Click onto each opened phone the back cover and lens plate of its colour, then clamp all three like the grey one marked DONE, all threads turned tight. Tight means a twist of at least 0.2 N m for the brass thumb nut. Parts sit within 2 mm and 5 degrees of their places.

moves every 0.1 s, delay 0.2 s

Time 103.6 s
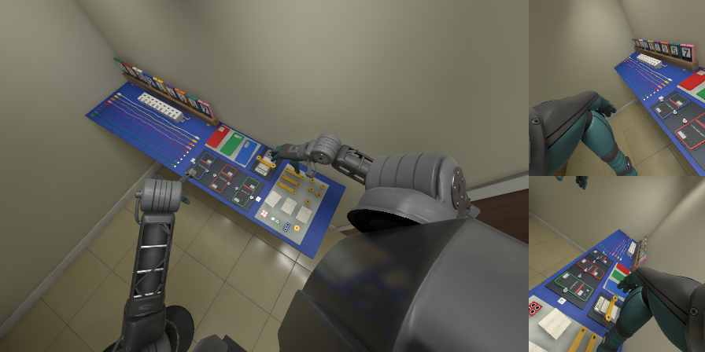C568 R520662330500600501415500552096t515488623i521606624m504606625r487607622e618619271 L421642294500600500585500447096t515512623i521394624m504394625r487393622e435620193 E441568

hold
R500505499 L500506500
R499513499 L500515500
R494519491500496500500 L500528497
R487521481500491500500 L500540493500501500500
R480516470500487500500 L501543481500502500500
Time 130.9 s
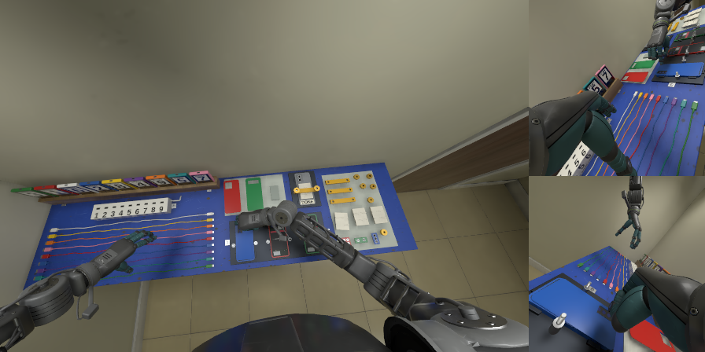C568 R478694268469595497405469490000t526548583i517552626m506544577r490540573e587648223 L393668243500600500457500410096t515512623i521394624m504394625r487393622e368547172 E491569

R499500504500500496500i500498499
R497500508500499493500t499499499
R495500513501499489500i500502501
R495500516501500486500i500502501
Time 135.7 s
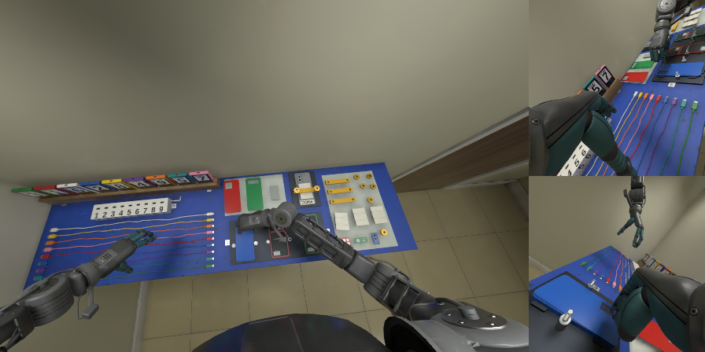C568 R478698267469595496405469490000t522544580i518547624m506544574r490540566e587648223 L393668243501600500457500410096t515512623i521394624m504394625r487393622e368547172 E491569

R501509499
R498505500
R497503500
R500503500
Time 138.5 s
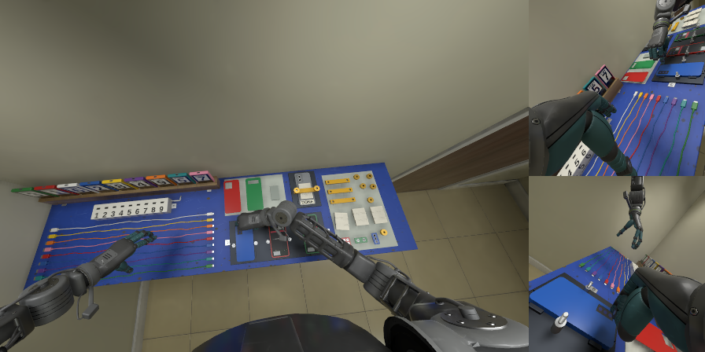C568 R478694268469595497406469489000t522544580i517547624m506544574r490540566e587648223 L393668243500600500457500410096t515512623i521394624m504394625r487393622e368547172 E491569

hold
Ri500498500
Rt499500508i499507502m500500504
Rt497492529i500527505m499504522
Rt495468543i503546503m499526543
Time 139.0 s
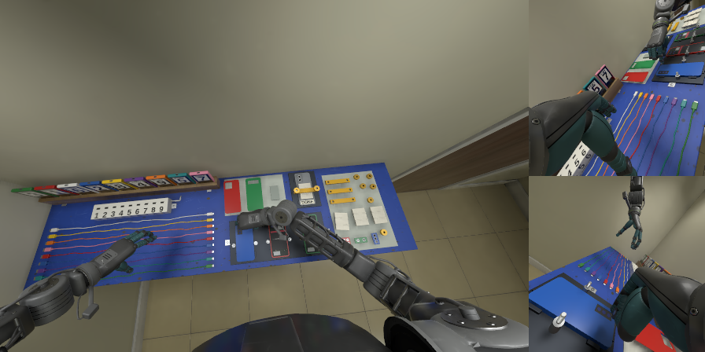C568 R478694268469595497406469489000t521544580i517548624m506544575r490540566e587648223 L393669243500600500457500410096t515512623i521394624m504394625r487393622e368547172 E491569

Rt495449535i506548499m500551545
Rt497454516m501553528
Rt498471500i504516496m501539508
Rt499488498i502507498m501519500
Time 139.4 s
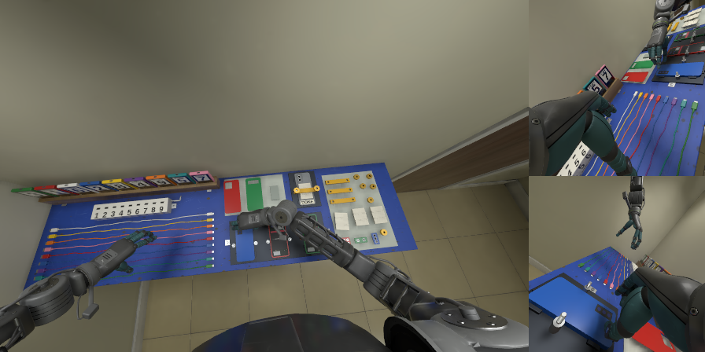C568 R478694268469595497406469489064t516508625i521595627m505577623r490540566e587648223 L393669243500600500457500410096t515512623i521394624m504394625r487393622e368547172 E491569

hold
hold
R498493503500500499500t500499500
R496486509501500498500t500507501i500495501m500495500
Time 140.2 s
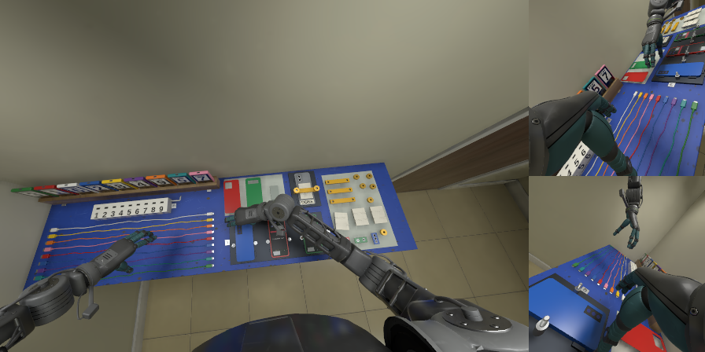C569 R475689274473596499404473488093t515493624i523601625m506602625r490540566e584648227 L393669243501600500457500410096t515512623i521394624m504394625r487393622e368547172 E491569

R477499548505499489500t500501500i500499500m500497500r501500500e475484559
R479501548505500489500t500508502i500495501m500494500r500500499e475479558
R482507543504500491500t501519501i500489501m500489500r500500497
R484513534503499493500t500498500i501500500m500498500r499500500
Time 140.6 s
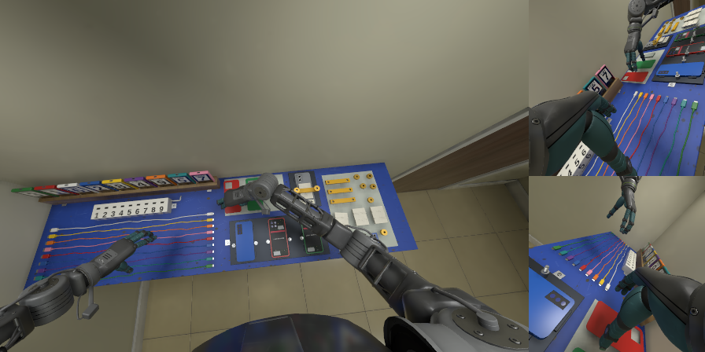C568 R467688293487599504402488486084t515499626i523597626m506598625r490540566e572645246 L393668243500600500457500410096t515512623i521394624m504394625r487393622e368547172 E491569

R490516521502499495500t500506500i500496500m500496500r500500499
R495515511t500486497i500507498m500507500r500500502
R499511503
hold
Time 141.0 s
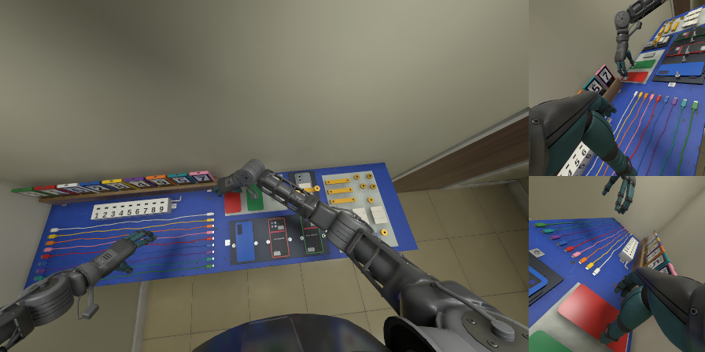C568 R461693306497600508401498485072t515506627i524592627m506592625r490540565e560639259 L393668243500600500457500410096t515512623i521394624m504394625r487393622e368547172 E491569

Ri500502500
hold
R501501500
R500507501501501500500
R500513501
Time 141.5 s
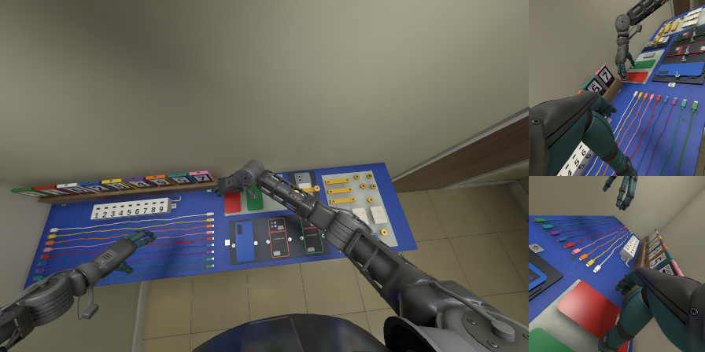C568 R461695306497600508401498485087t515496624i523598625m506598625r490540566e559639259 L393668243500600500457500410096t515512623i521394624m504394625r487393622e368547172 E491569

R499518501500501500500
R500519502500501500500
R500516502
R500512501
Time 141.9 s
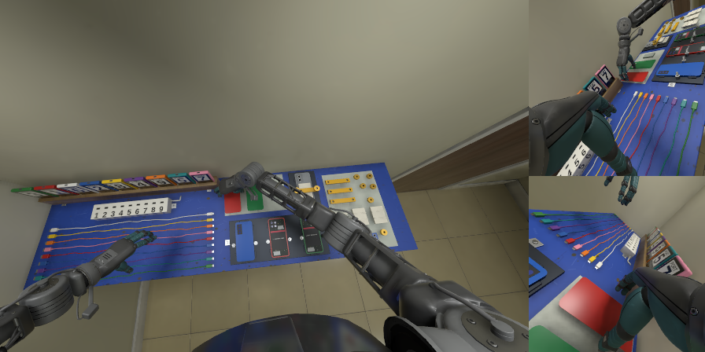C568 R461700306497600508401498486087t515496624i523598625m506598625r490540566e558639258 L393668243500600500457500410096t515512623i521394624m504394625r487393622e368547172 E491569

hold
R500502500
hold
Rt500505500i500495500m500495500
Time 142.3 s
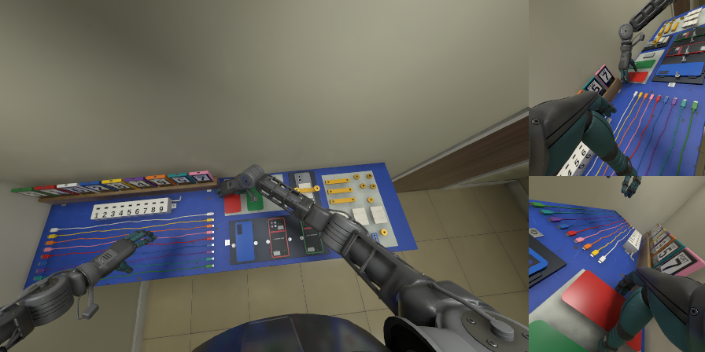C568 R461705307497600509401498487087t515496624i523598625m506598625r490540566e556639258 L393668243500600500457500410096t515512623i521394624m504394625r487393622e368547172 E491569

hold
Rt500505500m500495500
Rt500506500i500495500m500495500
Rt500506500i500495500m500495500
Rt500506500m500495500
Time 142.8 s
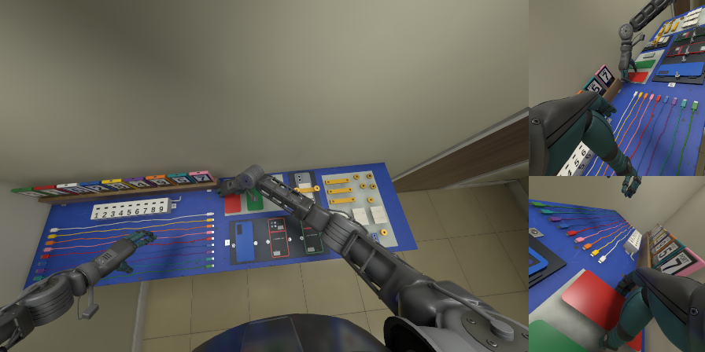C568 R461705307497600509401498487079t515499624i523593625m506593625r490540566e556639257 L393668243501600500457500410096t515512623i521394624m504394625r487393622e368547172 E491569

Rt500501500i501500500m500495500
Rt500505501i500499500m500499500
Rt500506501i500498500m500499500r500500498
Rt500507501r500500497
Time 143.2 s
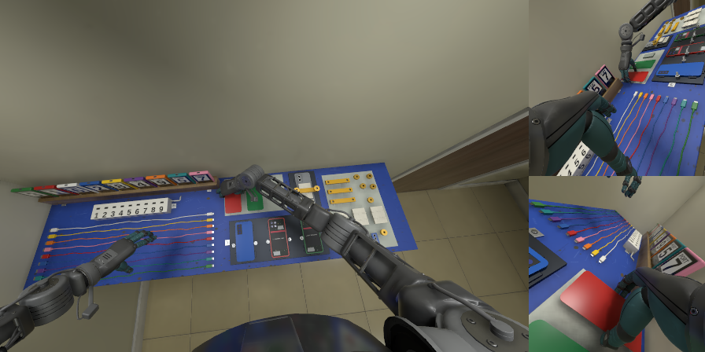C568 R461705307497600509401498487073t515502624i524589625m506589625r490540566e556639258 L393668243500600500457500410096t515512623i521394624m504394625r487393622e368547172 E491569

Rm500498500
Rr500500497
hold
hold
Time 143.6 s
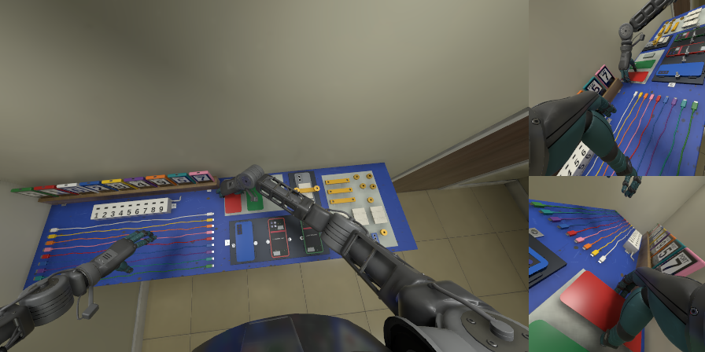C568 R461705307497600509401498487072t515502625i524589625m506589625r490540563e556639258 L393668243500600500457500410096t515512623i521394624m504394625r487393622e368547172 E491569

R499495500
R500489500
R501480500
R502474499
R502465497
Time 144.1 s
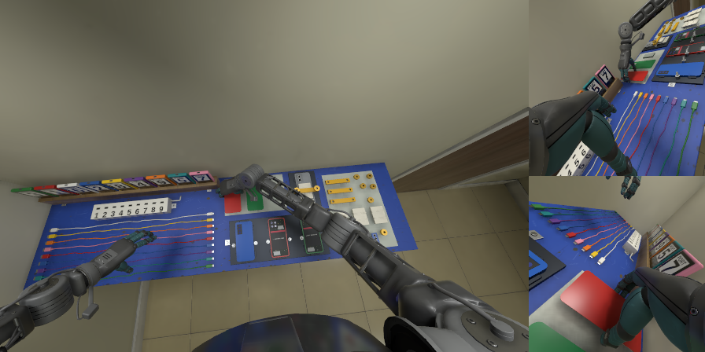C568 R461703307497600509401498487072t515503625i524590625m506589626r490540561e557639258 L393668243500600500457500410096t515512623i521394624m504394625r487393622e368547172 E491569

R506460495
R515465487
R525476478
R533489470
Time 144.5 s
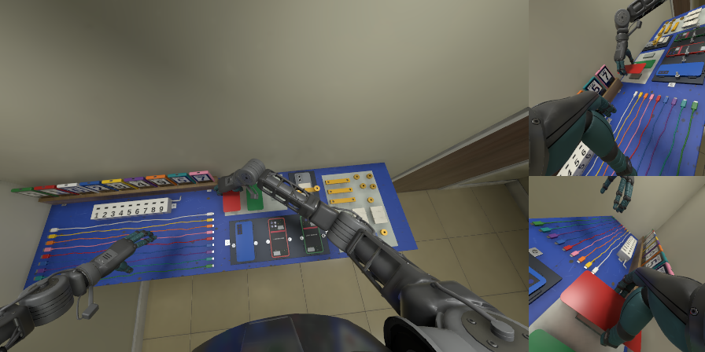C568 R462689306497600509401498487072t515503625i524590625m506589626r490540561e562639259 L393668243501600500457500410096t515512623i521394624m504394625r487393622e368547172 E491569

R538497467
R540500466
R540500465499501500500
R540501465
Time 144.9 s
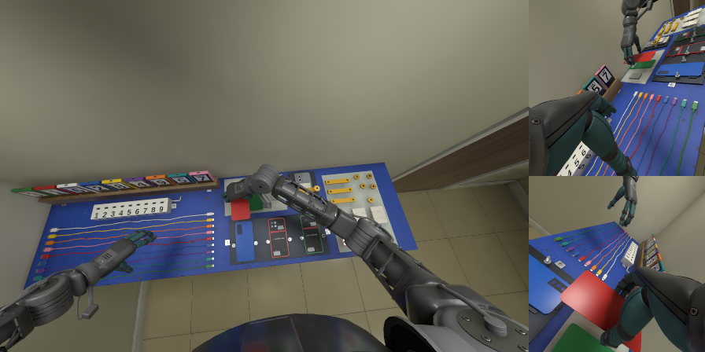C568 R475682295497600509401498487072t515503625i524590625m506589626r490540561e577641252 L393668243501600500457500410096t515512623i521394624m504394625r487393622e368547172 E491569

R540501465
R540501466
R539501466
R538502467
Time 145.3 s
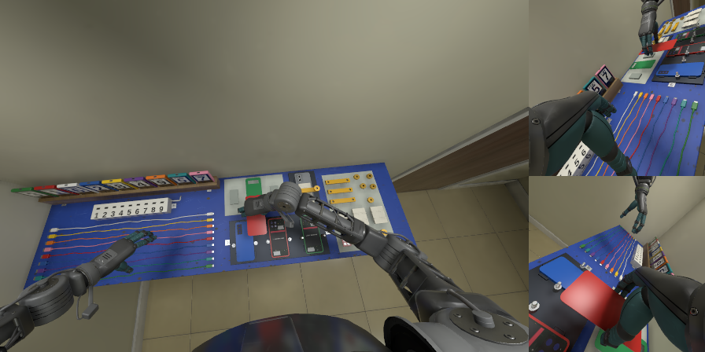C568 R492682280497600509401498488072t515503625i524590625m506589626r490540561e597640241 L393668243501600500457500410096t515512623i521394624m504394625r487393622e368547172 E491569

R536505469
R529516475
R521526483
R511526491
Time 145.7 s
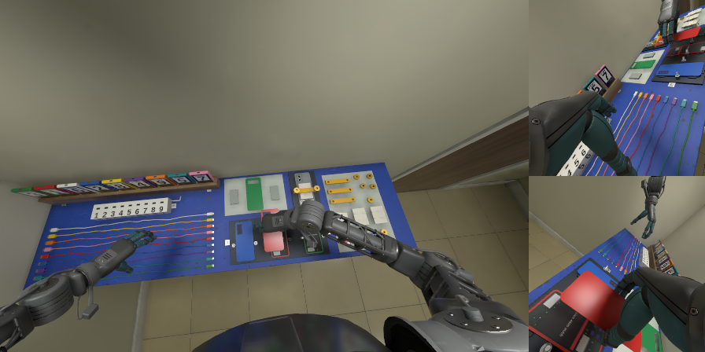C568 R508683266497600509401498487072t515503625i524590625m506589626r490540561e614633230 L393668243501600500457500410096t515512623i521394624m504394625r487393622e368547172 E491569

R505520496
R501511498
hold
hold
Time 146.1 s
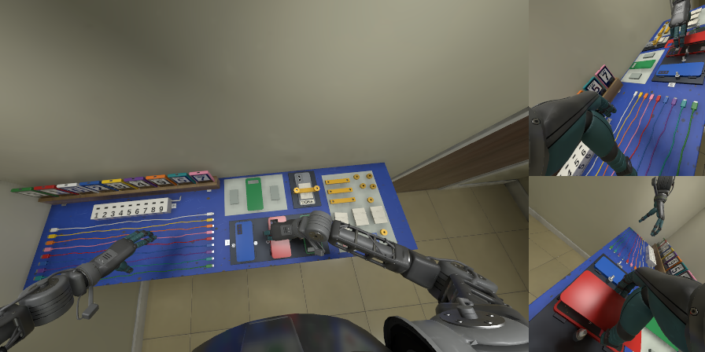C568 R514693261497600509401498487072t515503625i524590625m506589626r490540561e619629226 L393668243501600500457500410096t515512623i521394624m504394625r487393622e368547172 E491569

hold
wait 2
R500499501
hold
hold
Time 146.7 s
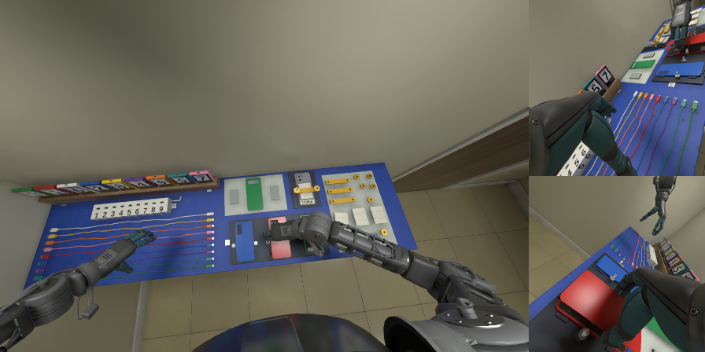C568 R514694261497600509401498487072t515503625i524590625m506589626r490540561e619630226 L393668243500600500457500410096t515512623i521394624m504394625r487393622e368547172 E491569

hold
R500506499500501499500
R499511499
R498515499
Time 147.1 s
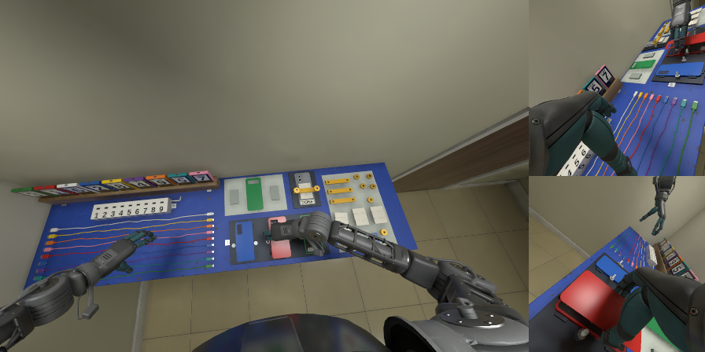C568 R514694261497600509401498487072t515503625i524590625m506589626r490540561e619630226 L393668243500600500457500410096t515512623i521394624m504394625r487393622e368547172 E491569

R499516501501500500500
R500515501
R500511500
R500508500
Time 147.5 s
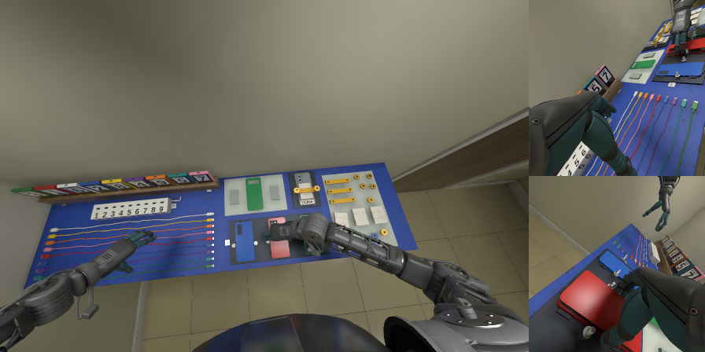C568 R514700261498600509401499488072t515503625i524590625m506589626r490540561e617631225 L393668243500600500457500410096t515512623i521394624m504394625r487393622e368547172 E491569

R500507501t500504500r500501499e496503497
Rt500501500i500499500m500499500r500500499
Rt500499500i500501500m500501500r500499500
Rt500497500i500504500m500504500r500499501
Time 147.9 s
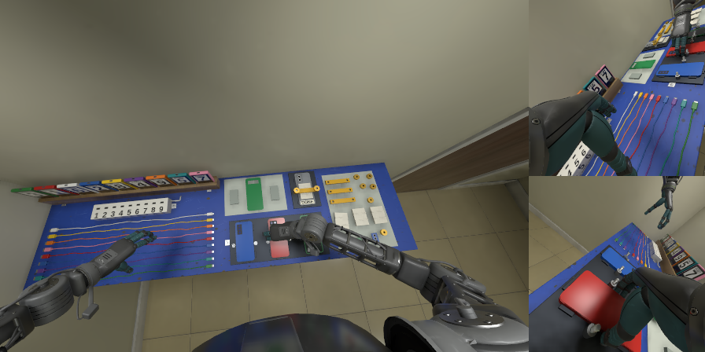C568 R514704261498600509401499488072t515502625i524590625m506589626r490541561e616632224 L393668243501600500457500410096t515512623i521394624m504394625r487393622e368547172 E491569

Rt500495500i500506500m500506500
Rt500491500i500509500m500509500r500500502
Rt500490499i500506500r500500503
Rt501492499r500500504
R500499500
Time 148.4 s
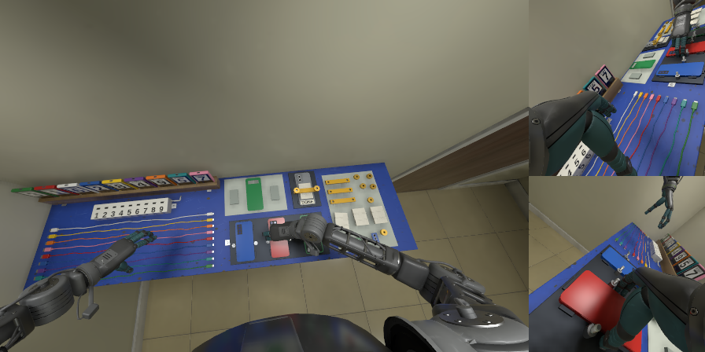C568 R514704261498600509401499488084t515497625i524596625m506595626r490540562e616633224 L393669243500600500457500410096t515512623i521394624m504394625r487393622e368547172 E491569

R500494500t500501500
R500488501t500505502i500499501m500499500
R500487505498500503500t500507502i500498501m500498500r500501498
R501489510497500507500t500503501i500499500m500499500r500501500
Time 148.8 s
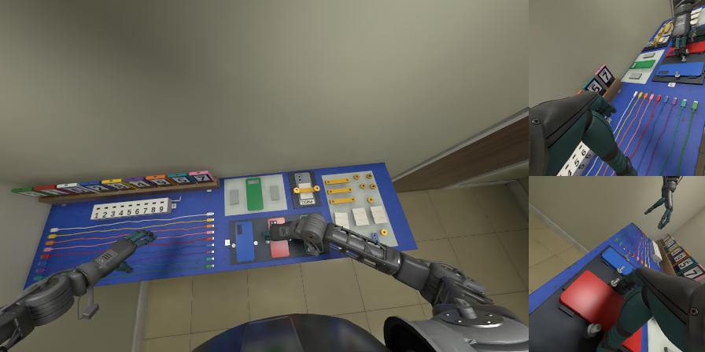C568 R514703261498600509401499488095t515490624i524599625m506600626r490540566e616632224 L393668243500600500457500410096t515512623i521394624m504394625r487393622e368547172 E491569

R502491515495500511500t500504501i500498500m500499500r500500499
R502491518494500513500r500500498
R502492519494500513500r500500497
R501492517495500512500r500500497
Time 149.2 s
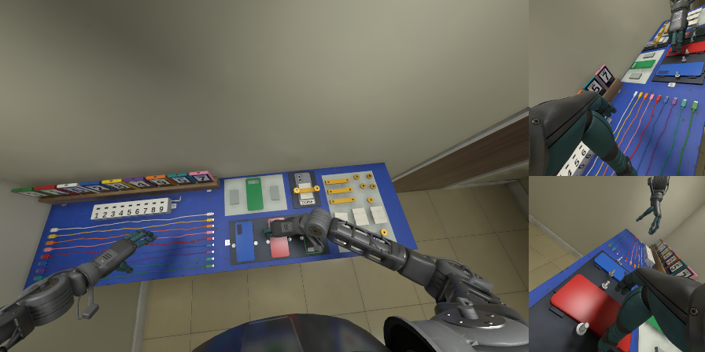C568 R514698265489599505401490488088t515495625i524598626m506598626r490541565e619630227 L393669243501600500457500410096t515512623i521394624m504394625r487393622e368547172 E491569

R501494513496500510500r500501498
R501496508498500507500
R500499503499500503500
hold
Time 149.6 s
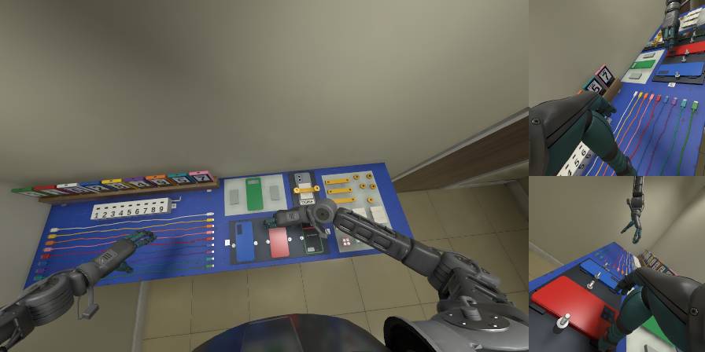C568 R514695271472596498405472489085t515497626i524597626m506598626r490541562e620628231 L393668243501600500457500410096t515512623i521394624m504394625r487393622e368547172 E491569

R500500500
hold
hold
Rt517510501i500508498m500503500r500499501
Rt546535494i501523491m500514499r500497517
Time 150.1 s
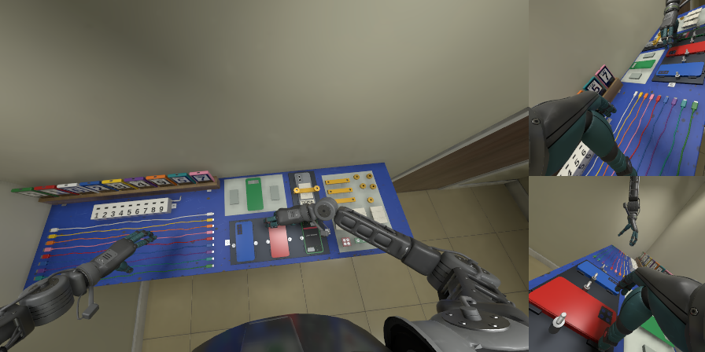C568 R514694272470595497405469490085t515497626i524597626m506598626r490542561e620628231 L393669243500600500457500410096t515512623i521394624m504394625r487393622e368547172 E491569

Rt557563477i502534482m499532493r497519550
Rt538580458i503537474m498548479r494571554
Rt499575454m498540478r493603520
Rt481549468m499519487r495585489
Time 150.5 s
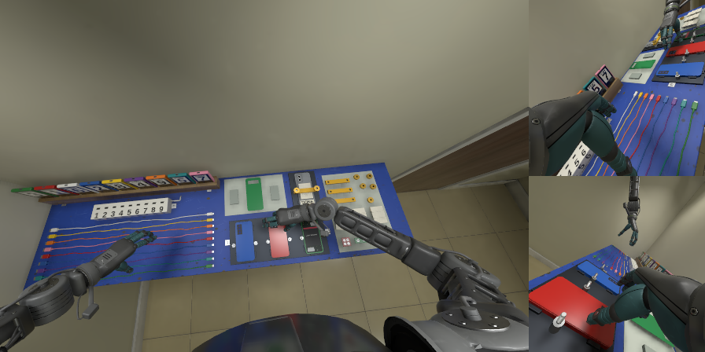C568 R514694272470595497405470490074t559527621i525618618m506613625r490538581e620628231 L393669243500600500457500410096t515512623i521394624m504394625r487393622e368547172 E491569

Rt486520487m500506494r499533486
Rt494503500i496491510m500494505r500505496
Rt497486509i490461527m499461520r501474514
Rt487472512i490428529m500412508r504432510
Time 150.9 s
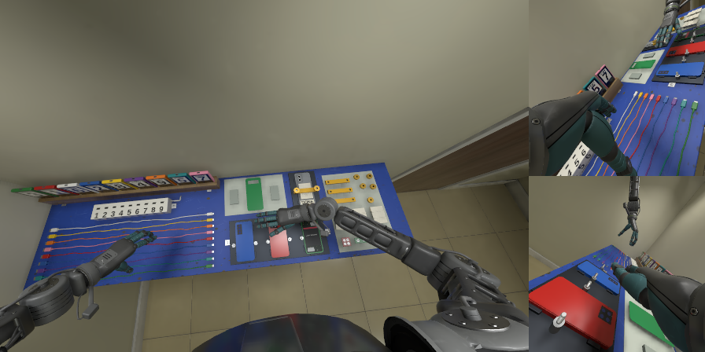C568 R514694272470595497405470490031t560600576i527642598m504650605r483639603e620628231 L393669243500600500457500410096t515512623i521394624m504394625r487393622e368547172 E491569

Rt476459507i494421517m502404471r506408476
Rt467456495i499442502m502435451r506430451
Rt476470495m502477461r503469455
Rt487484494
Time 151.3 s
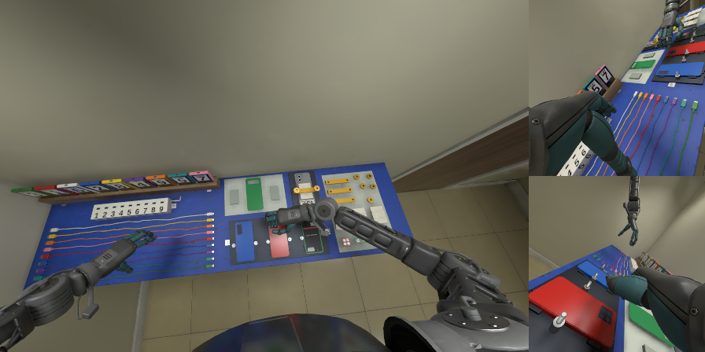C568 R514694272470595497405470490000t547576589i516578629m504566615r487570615e620628231 L393669243500600500457500410096t515512623i521394624m504394625r487393622e368547172 E491569

Rt494497495i501496499m500499495r500499493
R500501500t497499497i500497499r500500496
R502507498t497499499
R505512495t498498499
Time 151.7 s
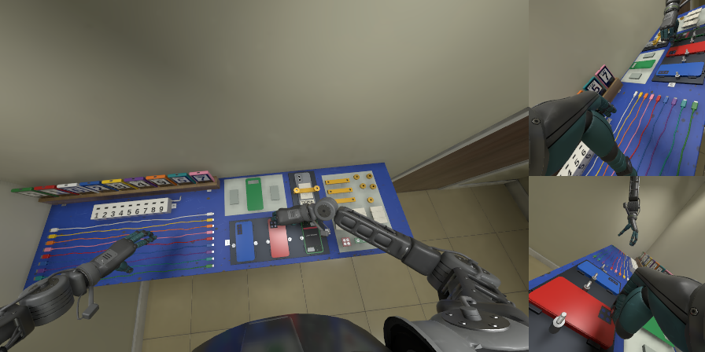C568 R514694272470595497405470490000t524545582i517550625m506543575r490540569e620628231 L393669243500600500457500410096t515512623i521394624m504394625r487393622e368547172 E491569

R506515494499500501500
R505514495
R503512498
R501510499
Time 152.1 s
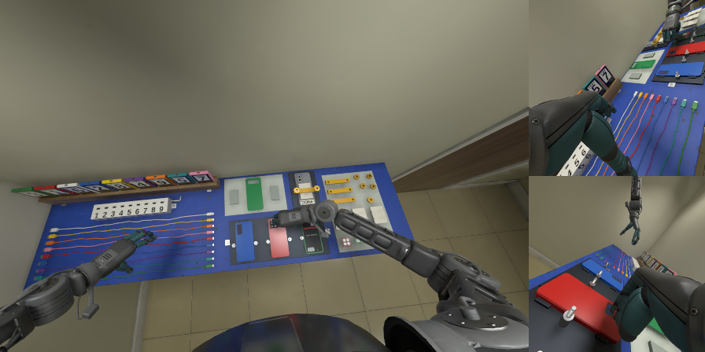C568 R515698271469595496406469490000t521544580i517548624m506543574r490540567e620628229 L393669243501600500457500410096t515512623i521394624m504394625r487393622e368547172 E491569

R499506500
hold
R501503499
R503503499i500501500
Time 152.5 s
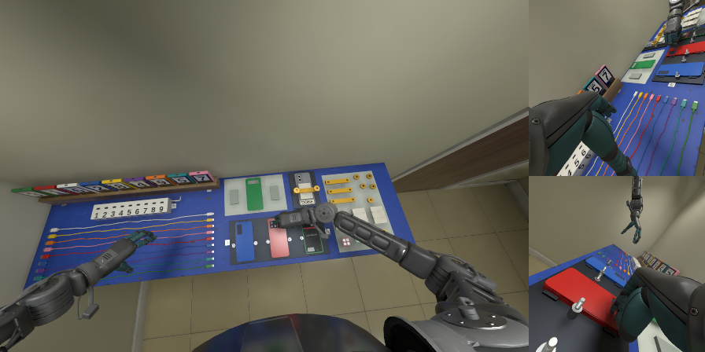C568 R516702270469595496406468490000t521544580i517547624m506543574r490540567e619629228 L393669243501600500457500410096t515512623i521394624m504394625r487393622e368547172 E491569

R501503499
R497503498i500499500
R496503495i500502501
R497504491i500502501
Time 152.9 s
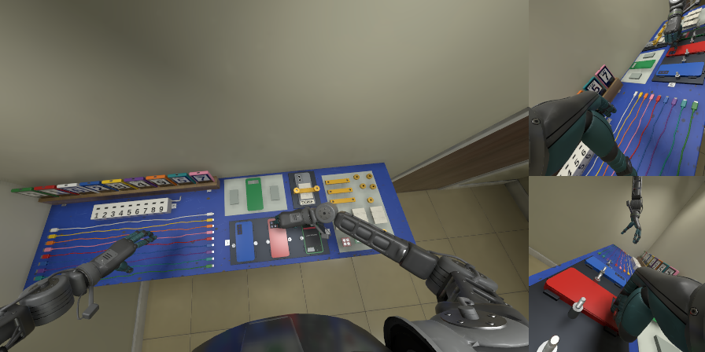C568 R516702270468595496406468490000t521544580i517548624m506543574r490540567e619629228 L393669243501600500457500410096t515512623i521394624m504394625r487393622e368547172 E491569

R497505489i500501500
R497505488
R497509489
R499513490i499503501
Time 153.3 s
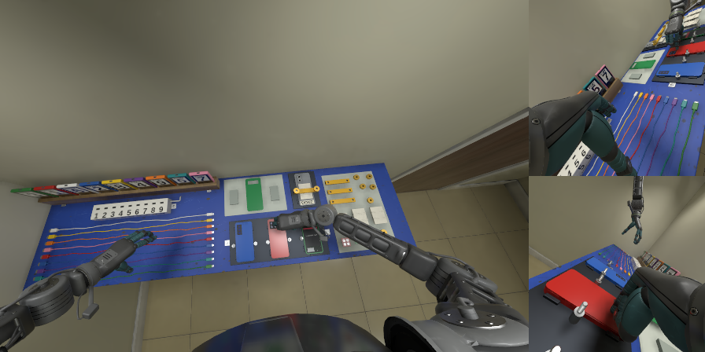C568 R515702268468595497406468490000t521544580i518546624m506543574r490540567e619629227 L393669243501600500457501410096t515512623i521394624m504394625r487393622e368547172 E491569

R500516491i499505502
R501519491
R501520491
R501519491
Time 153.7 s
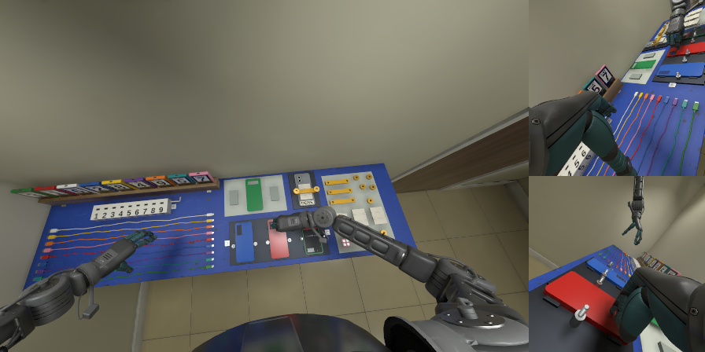C568 R514702267467595497406467490000t521544580i518543622m506543574r490540567e619630226 L393669243501600500457501410096t515512623i521394624m504394625r487393622e368547172 E491569

R501513490
R501506491i499508502
R500498492i499506502
R498490495i499506502
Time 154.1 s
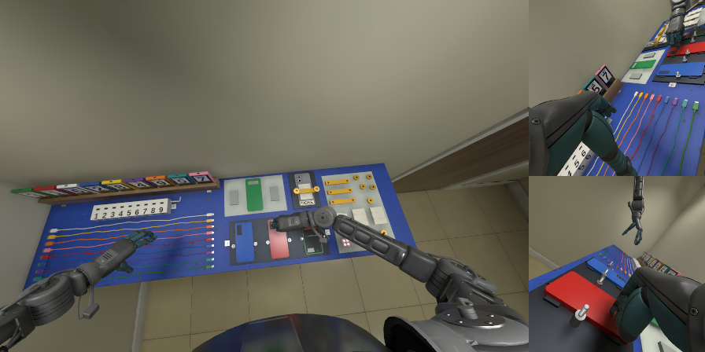C568 R515702267468595497406468490000t521544580i518545623m506543574r490540567e619630226 L393669243501600500457501410096t515512623i521394624m504394625r487393622e368547172 E491569

R497484507i500502501
R498483517i500499500
R498486516
R498490512i500498500
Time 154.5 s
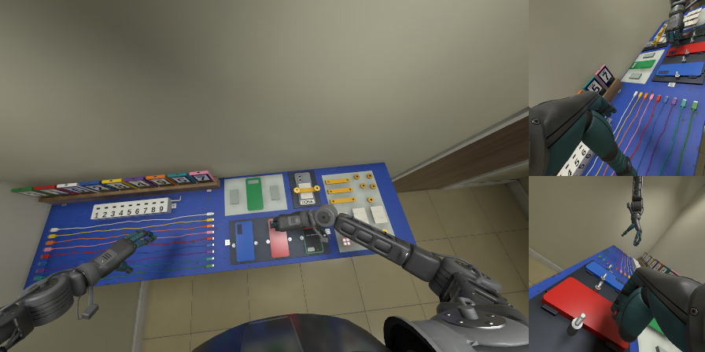C569 R514698268469595496406469490000t521544580i517550625m506543574r490540567e620628228 L393668243500600500457500410096t515512623i521394624m504394625r487393622e368547172 E491569

R499495507i500498499
Ri500499500
hold
Ri500499500
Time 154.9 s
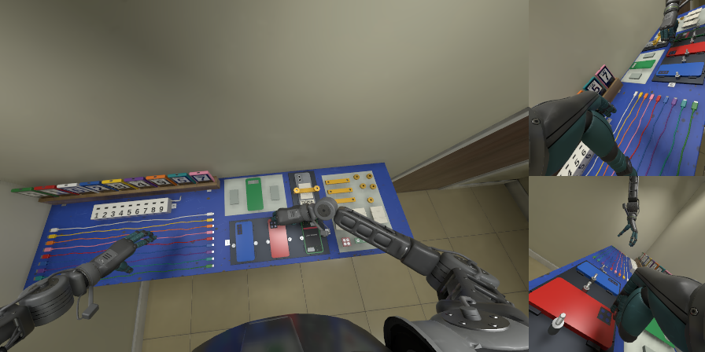C568 R513694272469595496406469490000t521544580i517548624m506543574r490540567e620628230 L393668243500600500457500410096t515512623i521394624m504394625r487393622e368547172 E491569

Ri500499500
hold
hold
hold
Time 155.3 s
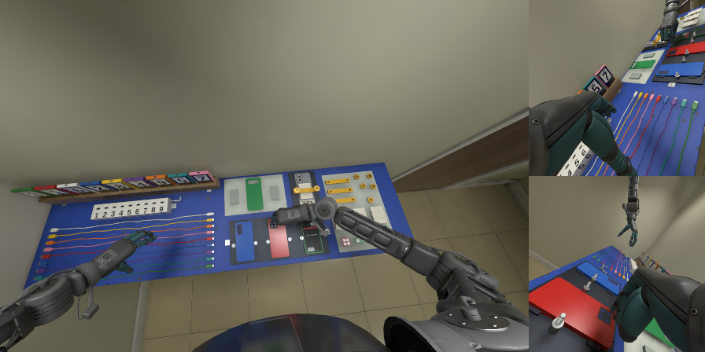C568 R513694272469595496406469490000t521544580i517547624m506543574r490540567e620628230 L393668243500600500457500410096t515512623i521394624m504394625r487393622e368547172 E491569

hold
Rt500501502i499504501m500500501
Rt500499517i498518504m500501512
Rt497482538i500533505m499513534
Rt493454541i505551501m499544547
Rt496449527i506544497m499558538
Rm501550517
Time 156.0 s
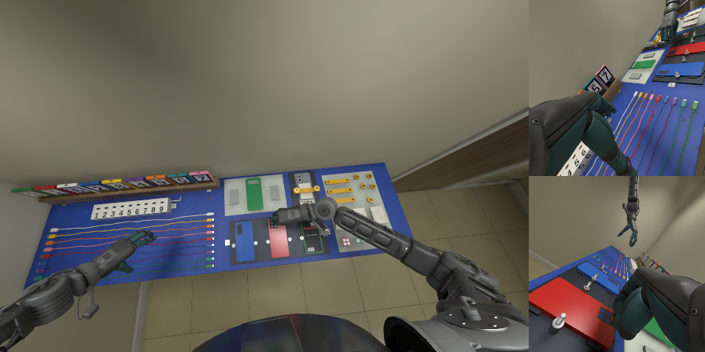C568 R513694272469595496406469490006t519537607i516568629m505548598r490540567e620628230 L393668243500600500457500410096t515512623i521394624m504394625r487393622e368547172 E491569

Rt500481498i504512497m502522502
Ri502506498m502510499
Rm501504500
hold
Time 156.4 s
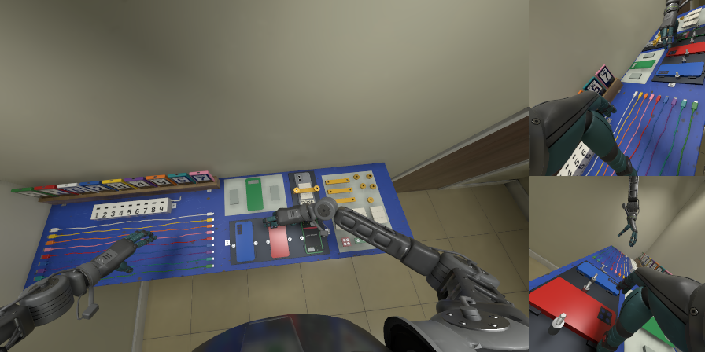C568 R513694272469595496406469490096t515491624i523604625m506602625r490540567e620628230 L393668243500600500457500410096t515512623i521394624m504394625r487393622e368547172 E491569

R498495502500500499500
R496487505501500499500t500502501i500497501m500498500
R489483516502500497500t500504501i500492501m500495500
R480485527503500494500t500504501
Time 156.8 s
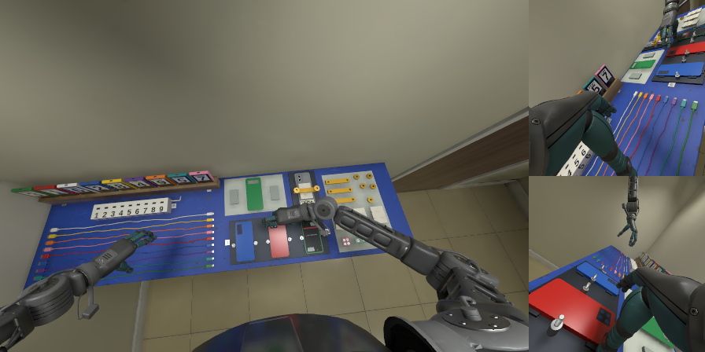C569 R513693273470595496405469490096t515488623i524606624m507606625r490540567e620628231 L393668243500600500457500410096t515512623i521394624m504394625r487393622e368547172 E491569

R471491537503499491500t500506501m500495500
R467496543504499490500t500503501m500499500
R466498546505500490500t500511502i500495501m500495500r500501498
R466499545505500490500t500502500i500499500m500499500r500500499
